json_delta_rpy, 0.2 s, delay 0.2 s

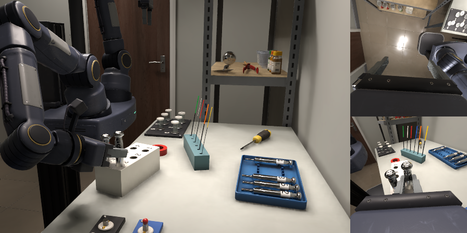R 292 -524 106, 46 82 -34, 87 -49 0, 18. L 150 468 457, 0 0 -100, 0 -100 0, 110. Base. Camera 508 -1163 362, -12 96 -25, 99 13 0

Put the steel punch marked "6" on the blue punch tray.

{"right": {"position": {"x": 0.4, "y": 0.0, "z": 33.6}, "rotation": {"roll": -2.1, "pitch": -0.5, "yaw": 1.9}, "grip": 0.00}}
